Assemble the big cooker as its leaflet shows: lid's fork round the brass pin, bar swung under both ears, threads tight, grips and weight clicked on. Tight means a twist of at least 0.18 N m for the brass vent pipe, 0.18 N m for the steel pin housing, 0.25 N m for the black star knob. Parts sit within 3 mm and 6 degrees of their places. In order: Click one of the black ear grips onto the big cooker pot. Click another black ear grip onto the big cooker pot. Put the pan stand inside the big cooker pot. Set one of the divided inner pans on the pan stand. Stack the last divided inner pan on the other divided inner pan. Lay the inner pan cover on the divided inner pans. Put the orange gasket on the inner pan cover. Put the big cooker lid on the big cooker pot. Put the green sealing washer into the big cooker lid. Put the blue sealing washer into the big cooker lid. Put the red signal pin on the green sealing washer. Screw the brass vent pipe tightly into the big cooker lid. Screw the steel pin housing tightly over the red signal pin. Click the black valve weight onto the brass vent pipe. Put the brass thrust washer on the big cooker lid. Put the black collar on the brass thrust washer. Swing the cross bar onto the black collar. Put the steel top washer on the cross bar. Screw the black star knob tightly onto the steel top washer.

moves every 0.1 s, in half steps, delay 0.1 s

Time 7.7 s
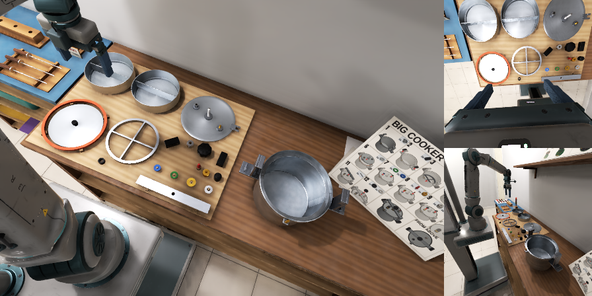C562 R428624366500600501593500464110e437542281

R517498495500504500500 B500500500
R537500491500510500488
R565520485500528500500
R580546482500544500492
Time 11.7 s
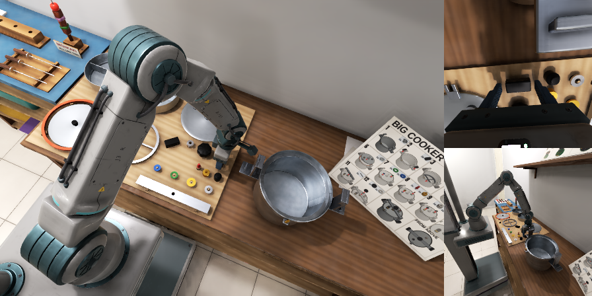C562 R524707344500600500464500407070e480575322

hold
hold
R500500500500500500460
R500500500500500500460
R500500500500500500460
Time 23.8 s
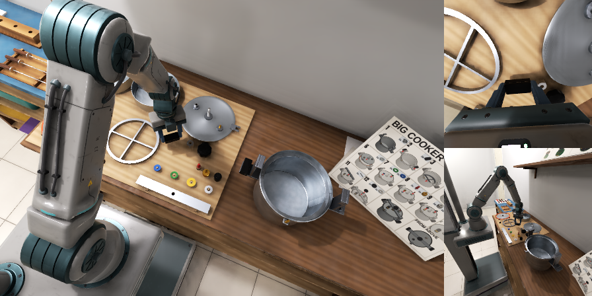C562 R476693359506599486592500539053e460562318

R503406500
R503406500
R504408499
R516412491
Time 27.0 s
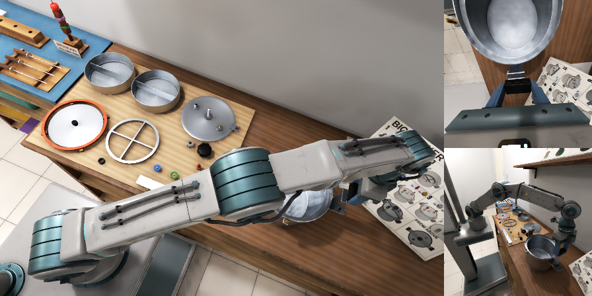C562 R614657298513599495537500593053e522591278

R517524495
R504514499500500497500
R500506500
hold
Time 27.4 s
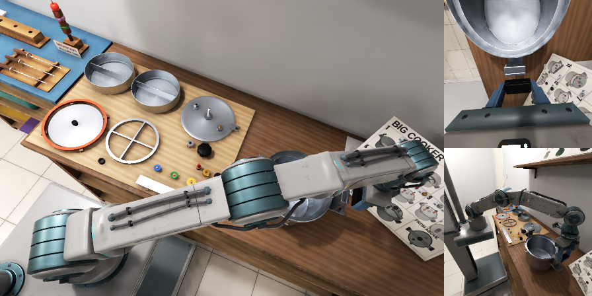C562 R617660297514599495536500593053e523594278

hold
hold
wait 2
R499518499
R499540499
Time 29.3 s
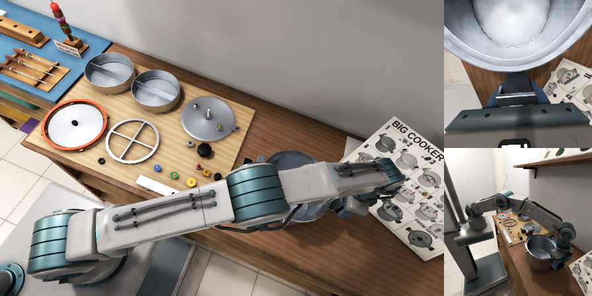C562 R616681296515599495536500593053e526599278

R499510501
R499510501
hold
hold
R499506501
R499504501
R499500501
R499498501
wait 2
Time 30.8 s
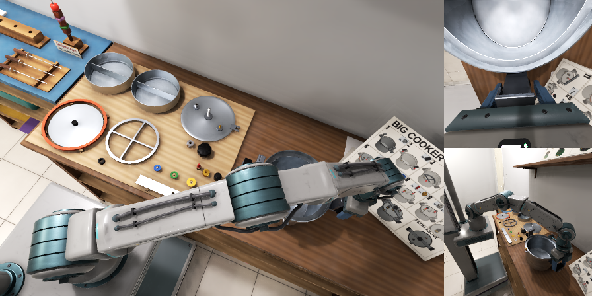C562 R616681296514599495536499593066e526599278

hold
R500474500
R500448500
R500422500
R497414500
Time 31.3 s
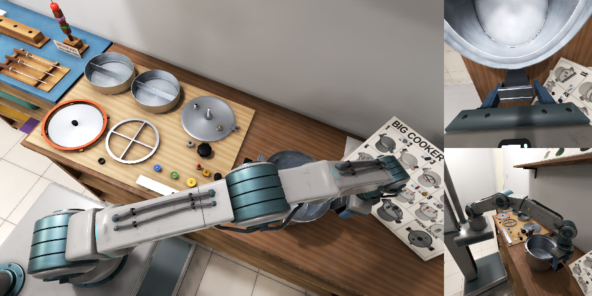C562 R616674296514599495536499593066e524596277

R490410504499502501500
R474416510499504501494
R442444522500514500500
R413472532501524501496e434408519
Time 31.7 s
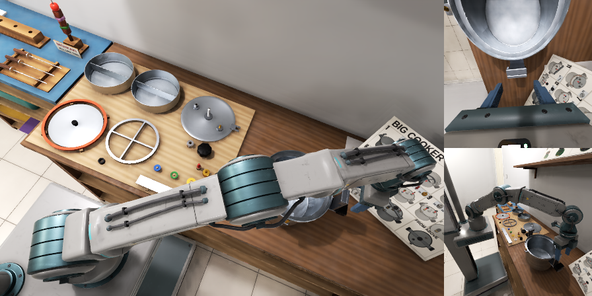C562 R613656298514599494539500592060e518585278

R396492540503528503500
R394502541503528503495
R395506538500528503500
R395506538500528503495
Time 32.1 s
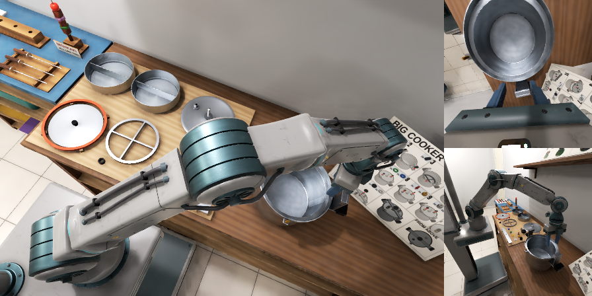C562 R591655306511599494556499583051e503568283

R396506540503526503500
R396506540503526503495
R395506538501526504500
R394506541500528503495
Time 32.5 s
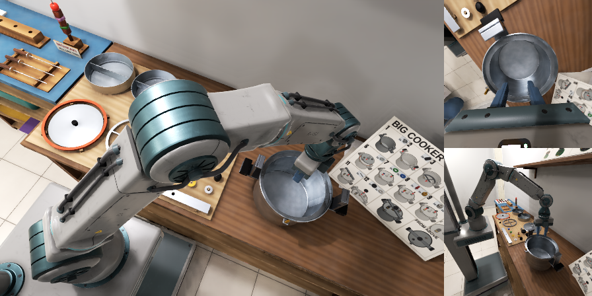C562 R569656314509599493571499570041e490559285

R396506540501528501500
R396506540503526503496
R395506538503526503500
R396506540501526504496
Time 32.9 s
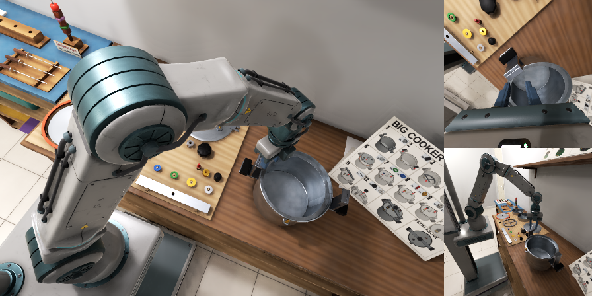C562 R547658322506600493584499555032e478552287

R394506541501526504500
R394506541501528501500
R396506540503528500500
R396506540503526500500
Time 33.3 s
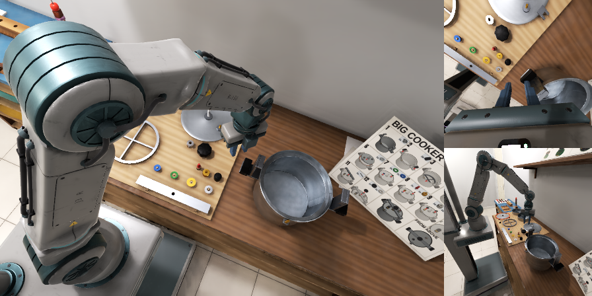C562 R525659331504600493593499537028e467548288

R397506541501526501500
R397506541501526501500
R397506541504528502500
R396506540504528502500
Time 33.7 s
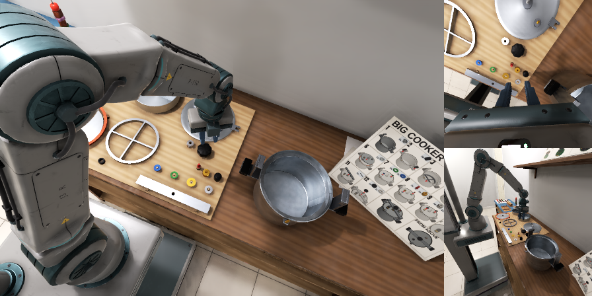C562 R503660339502600495598499518028e459546288

R396506540503526500500
R397506541503526500500
R397508541501528501500
R399508540501528501500
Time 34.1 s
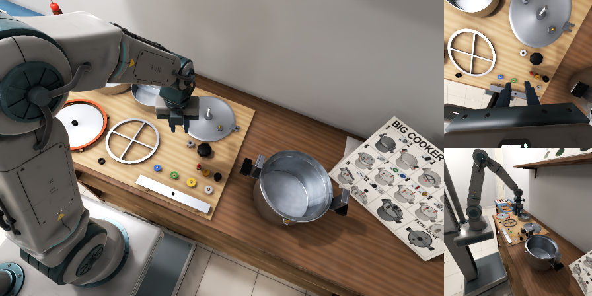C562 R481662348501600497600499498028e452545289

R397506541503526500500
R396506540503526500500
R396506540504528502500
R400514541504526502500
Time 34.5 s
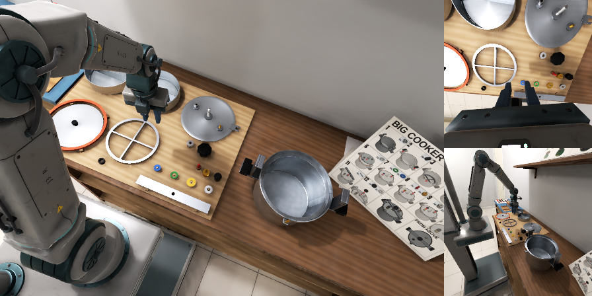C562 R459663356501600498598499479028e446546293

R413536535503522500500
R433564528503518500500
R464590516501510501500
R488604505
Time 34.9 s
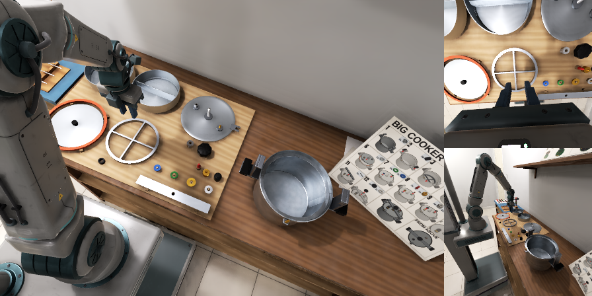C562 R442673363500600500593500464028e443551305

R500604500
R501592499
R500566497
R501542499
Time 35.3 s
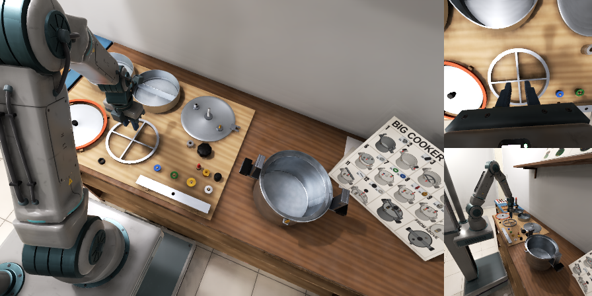C562 R442693363500600499593500464028e443560319

R501518499
hold
R500500500
hold
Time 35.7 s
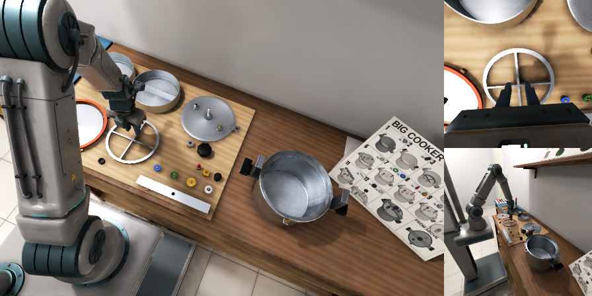C562 R442697363500600500593500464028e443561321

hold
hold
hold
R500514497
R499530496
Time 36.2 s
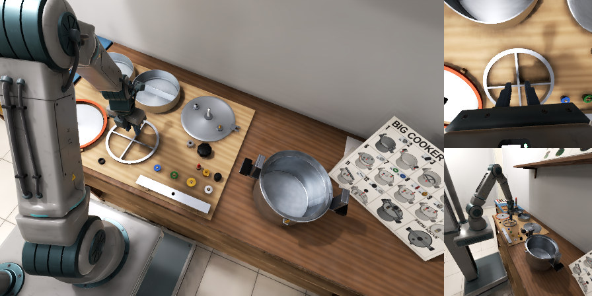C562 R442698363500600500593500464028e443562321

R497542497
R499546499
R500538500
R500526500
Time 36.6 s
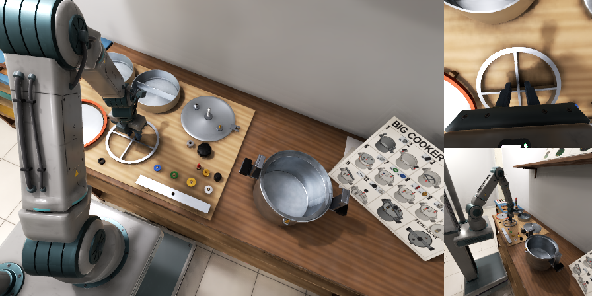C562 R441707363500600500593500464028e443567328

hold
hold
R500500500
R500500500500500500472
hold
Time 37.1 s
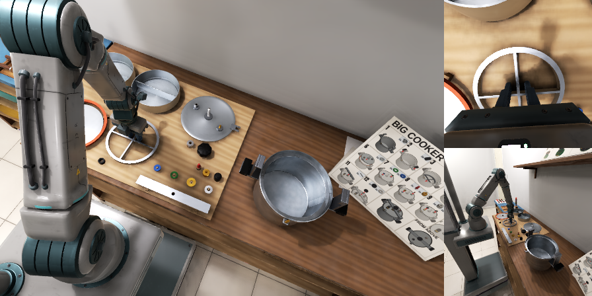C562 R441708363500600500593500464028e443568329

hold
hold
hold
hold
R500476500
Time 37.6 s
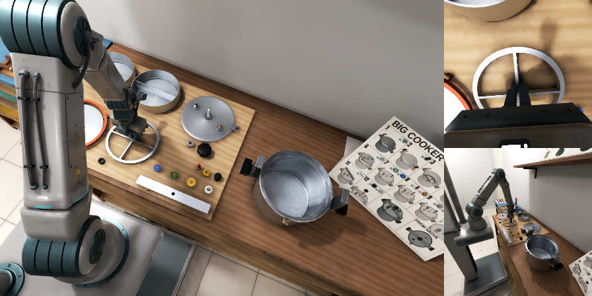C562 R441708363500600500593500464005e443568329

R500452500
R499428499
R500414500
R501408501
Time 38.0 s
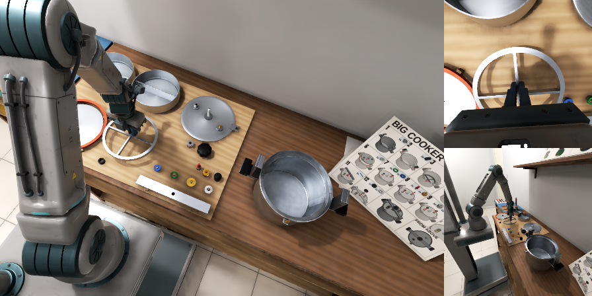C562 R441695363500600500593500464005e443560319

R504408499
R514412495
R529416490
R552430480
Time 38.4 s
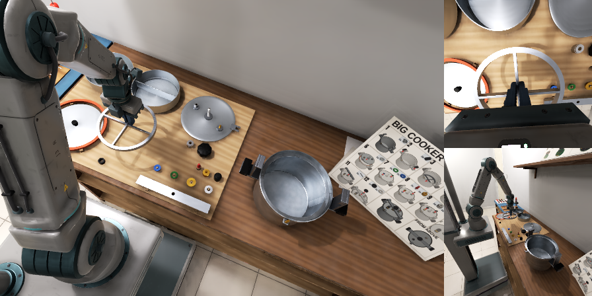C562 R444677362500600500593500464005e444551304

R575442473
R591460467
R598472466
R601482466
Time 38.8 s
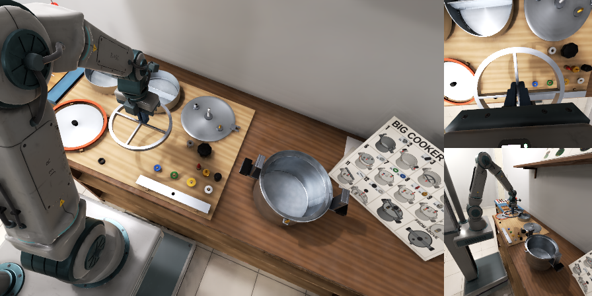C562 R462667355500600500593500464005e449546294

R602482464
R601482463
R600482464
R600482464
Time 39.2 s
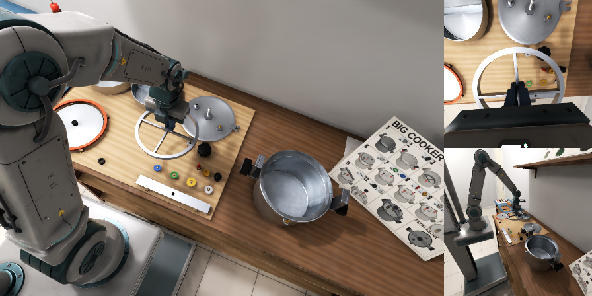C562 R484664348500600500593500464005e454546290

R601482466
R601482466
R601482463
R601482463
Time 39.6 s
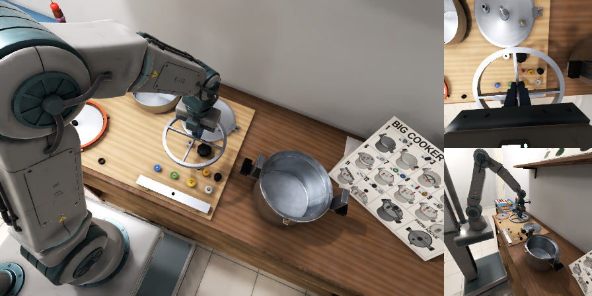C562 R505660341500600500593500464005e460546288

R601482466
R601482466
R601482466
R601482463500502500500
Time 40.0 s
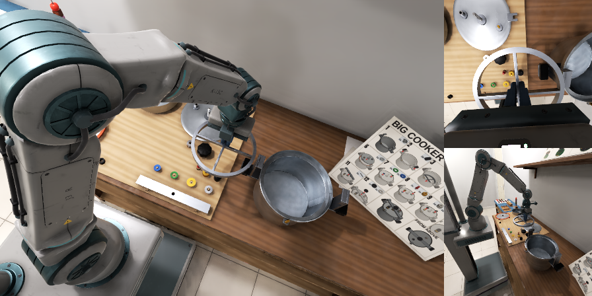C562 R527657333500600500593500464005e468549289

R600482464
R601482466
R601482466
R602482464
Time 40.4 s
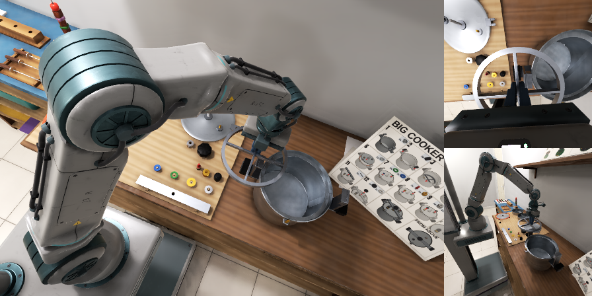C562 R548653326499600500593500463005e479554289

R602482464
R601488463
R598500466
R588528469
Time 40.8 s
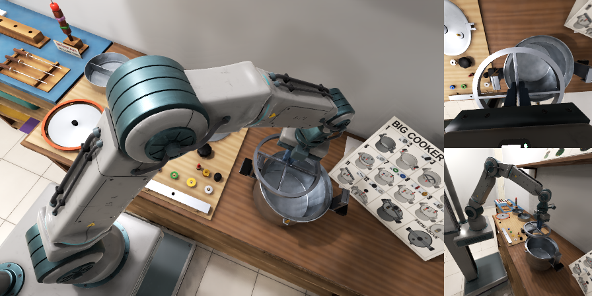C562 R569651318499600500593500463005e492561290

R571558477
R542574484
R517572492
R501554499
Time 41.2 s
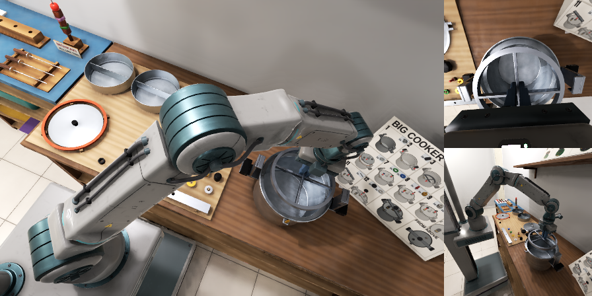C562 R580665314500600500593500463005e503571291

R499534501
R499514501
hold
hold
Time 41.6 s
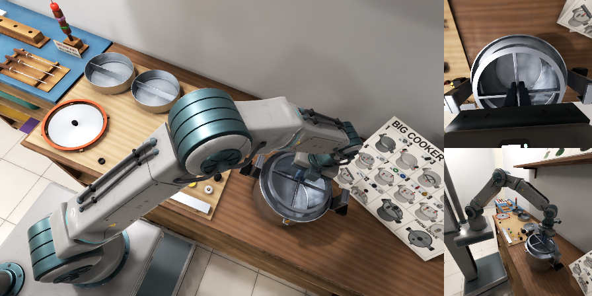C562 R580670315500600500593500463005e504572291

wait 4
R501506501
R501514501
R501528501
R501540501
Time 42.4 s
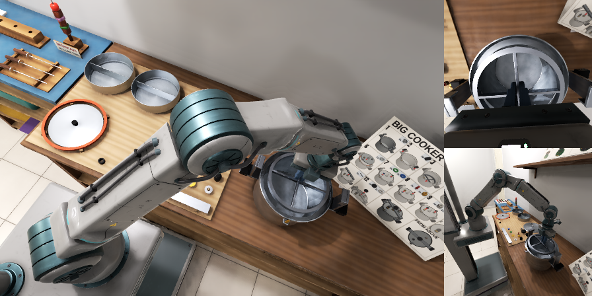C562 R580673315500600500593500463005e505574292

R500560500
R500576500
R500584500
R500584500
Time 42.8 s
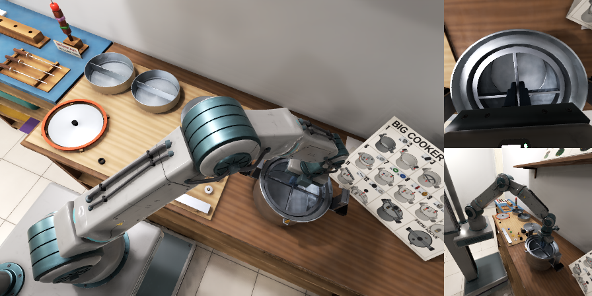C562 R580688315500600500593500463005e510580294

R500582500
R500578500
R500566500
R500550500
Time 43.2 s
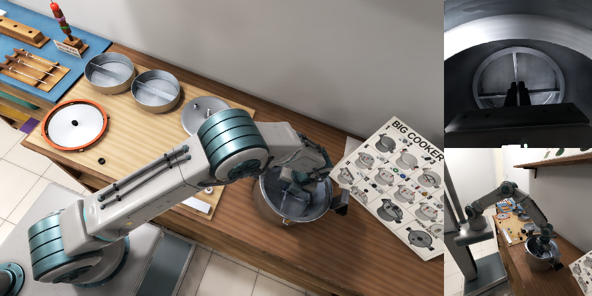C562 R580705315500600500593500463005e515590296

R499532499
R500520500
hold
R499502501
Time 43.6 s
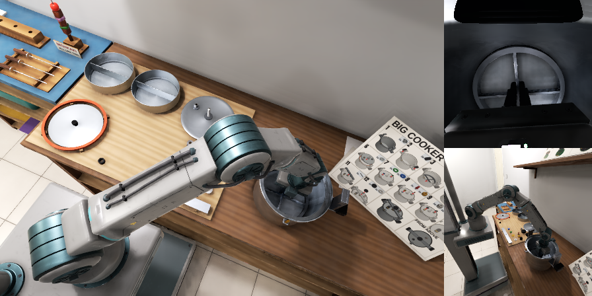C562 R580710315500600500593500463005e517593296

hold
hold
R500504500500500500515
R500504500500500500513
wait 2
